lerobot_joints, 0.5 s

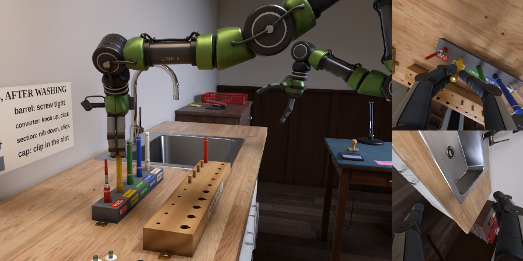R joints 20 -22 137 0 -109 2, 392 -339 202, 67 -27 -70, 64 -27 72, 126, tips 0 -75 146, 12 74 147, -12 74 147. L joints 10 46 41 30 -82 100, 717 304 144, -9 15 -98, 38 -91 -18, 4, tips 0 10 146, 12 -10 147, -12 -13 146. Torso joints 830. Base. Camera 306 1034 365, 27 -94 -20, -96 -28 2
{"right_j1.pos": 20.3, "right_j2.pos": -22.2, "right_j3.pos": 136.8, "right_j4.pos": 0.1, "right_j5.pos": -108.6, "right_j6.pos": 1.9, "right_grip.pos": 100, "right_thumb_x.pos": 0.0, "right_thumb_y.pos": -74.9, "right_thumb_z.pos": 145.6, "right_index_x.pos": 11.5, "right_index_y.pos": 73.7, "right_index_z.pos": 146.7, "right_middle_x.pos": -11.5, "right_middle_y.pos": 73.7, "right_middle_z.pos": 146.7, "left_j1.pos": 10.2, "left_j2.pos": 46.2, "left_j3.pos": 41.3, "left_j4.pos": 29.6, "left_j5.pos": -82.5, "left_j6.pos": 100.3, "left_grip.pos": 4, "left_thumb_x.pos": 0.0, "left_thumb_y.pos": 10.5, "left_thumb_z.pos": 145.6, "left_index_x.pos": 11.5, "left_index_y.pos": -9.6, "left_index_z.pos": 146.9, "left_middle_x.pos": -11.5, "left_middle_y.pos": -12.6, "left_middle_z.pos": 146.5, "t1.pos": 829.9, "forward.pos": 0.0, "left.pos": 0.0, "turn_left.pos": 0.0}

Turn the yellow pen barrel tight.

{"right_j1.pos": 20.3, "right_j2.pos": -22.2, "right_j3.pos": 136.8, "right_j4.pos": 0.1, "right_j5.pos": -108.6, "right_j6.pos": 1.9, "right_grip.pos": 100, "right_thumb_x.pos": 0.0, "right_thumb_y.pos": -74.8, "right_thumb_z.pos": 145.6, "right_index_x.pos": 11.5, "right_index_y.pos": 73.6, "right_index_z.pos": 146.8, "right_middle_x.pos": -11.5, "right_middle_y.pos": 73.6, "right_middle_z.pos": 146.8, "left_j1.pos": 4.2, "left_j2.pos": 54.8, "left_j3.pos": 24.0, "left_j4.pos": 5.5, "left_j5.pos": -101.5, "left_j6.pos": 40.1, "left_grip.pos": 0, "left_thumb_x.pos": 0.0, "left_thumb_y.pos": -5.5, "left_thumb_z.pos": 137.6, "left_index_x.pos": 11.5, "left_index_y.pos": 1.4, "left_index_z.pos": 141.9, "left_middle_x.pos": -11.5, "left_middle_y.pos": 0.4, "left_middle_z.pos": 141.5, "t1.pos": 829.8, "forward.pos": 0.1, "left.pos": -0.1, "turn_left.pos": 0.0}
